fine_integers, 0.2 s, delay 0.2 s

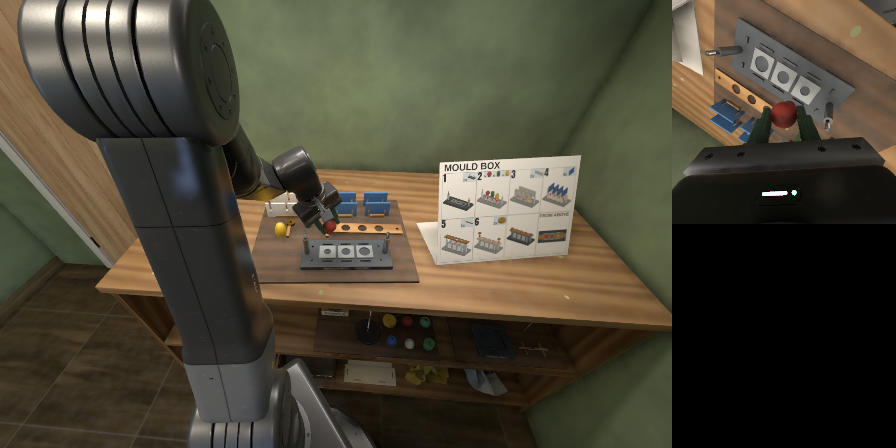R 364 -345 993, 4 -37 -93, 5 93 -37, 35. Base. Head -34 42. Camera -98 -50 1489, 61 -42 -67, -57 -82 0
36438,-34455,99252,703,30328,-5819,3543,0,0,0,-6013,7312

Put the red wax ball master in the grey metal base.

36257,-34334,99393,702,30299,-5839,3157,1300,-1101,-2,-6018,7313
